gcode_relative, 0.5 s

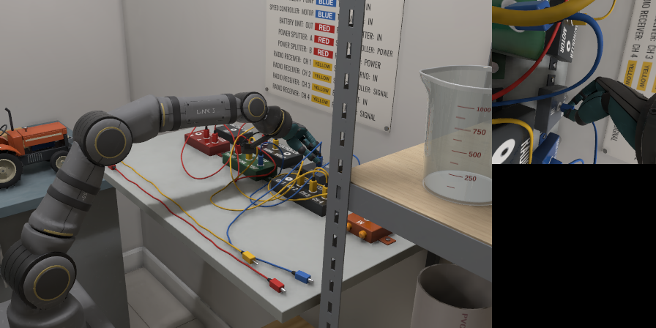R 677 -66 49, 38 -61 -69, 87 50 3, 0, tips 12 30 104, 13 49 106, 6 38 52. Base. Camera -135 -864 511, 56 73 -39, 80 -61 0

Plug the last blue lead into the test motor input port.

G91 G1 X-1.6 Y-0.7 Z-6.7 A0.0 B0.0 C0.0 S0.0
M100 (thumb) 1.5 -0.8 0.4
